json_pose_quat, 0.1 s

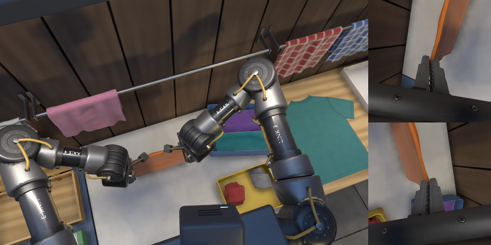R 456 -79 284, 43 15 -89, 90 2 44, 3. L 451 130 280, 44 -13 -89, -90 -2 -44, 4. Camera 109 27 1284, 39 -13 -91, -31 -95 0
{"right": {"position": [0.456, -0.079, 0.284], "rotation": [0.109, 0.668, 0.706, 0.208], "gripper": 0.003}, "left": {"position": [0.451, 0.130, 0.280], "rotation": [0.114, -0.683, 0.692, -0.205], "gripper": 0.004}}

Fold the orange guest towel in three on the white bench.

{"right": {"position": [0.418, -0.082, 0.247], "rotation": [0.089, 0.674, 0.709, 0.190], "gripper": 0.000}, "left": {"position": [0.413, 0.126, 0.245], "rotation": [0.094, -0.688, 0.695, -0.186], "gripper": 0.006}}
